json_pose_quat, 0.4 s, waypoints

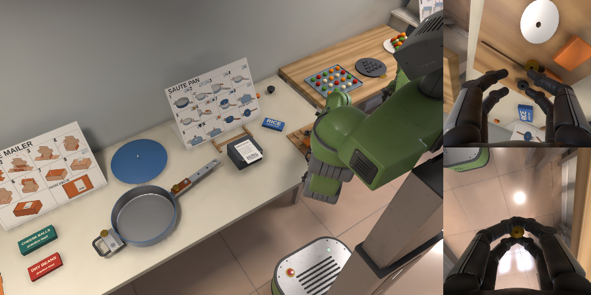R 420 -560 879, 0 0 -100, 99 -16 0, 0, tips 19 -3 146, 18 3 146, -18 3 146, -18 -3 147. L 475 -171 878, 31 -5 -95, -48 85 -20, 30, tips 19 23 147, 18 -23 147, -18 -23 147, -18 23 146. Base. Camera -271 686 2041, 58 -28 -77, -47 -88 -3
{"right": {"position": [0.420, -0.560, 0.879], "rotation": [0.001, 0.760, 0.650, -0.002], "gripper": 0.000, "thumb": [0.019, -0.003, 0.146], "index": [0.018, 0.003, 0.146], "middle": [-0.018, 0.003, 0.146], "ring": [-0.018, -0.003, 0.147]}, "left": {"position": [0.475, -0.171, 0.878], "rotation": [0.144, -0.264, 0.951, -0.066], "gripper": 0.030, "thumb": [0.019, 0.023, 0.147], "index": [0.018, -0.023, 0.147], "middle": [-0.018, -0.023, 0.147], "ring": [-0.018, 0.023, 0.146]}, "base": [0.000, 0.000, 0.000]}

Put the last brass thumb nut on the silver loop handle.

{"right": {"position": [0.420, -0.561, 0.879], "thumb": [0.018, 0.001, 0.144], "index": [0.018, -0.003, 0.143], "middle": [-0.018, -0.004, 0.143], "ring": [-0.018, 0.004, 0.143]}, "left": {"position": [0.470, -0.175, 0.861]}}
